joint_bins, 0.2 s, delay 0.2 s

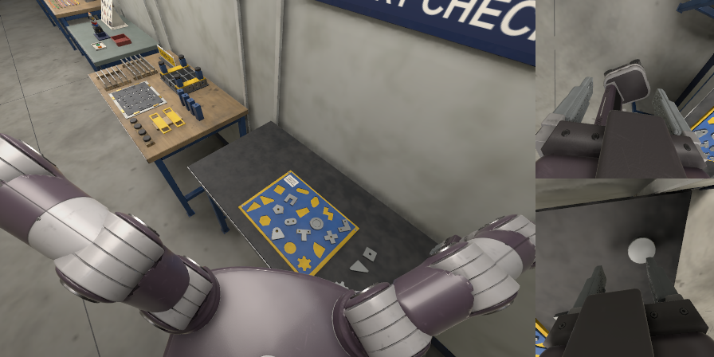R joints 58 69 16 56 1 39 -21, 333 -619 56, 1 0 -100, -61 -79 -1, 64. L joints 68 14 34 115 0 17 -11, 168 459 196, 0 0 -100, 84 -54 0, 94. Torso joints 859. Base. Camera 14 8 877, 59 8 -80, 13 -99 0

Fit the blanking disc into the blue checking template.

129 131 126 124 128 130 126 175 128 128 128 128 128 128 128 255 128 128 128 128
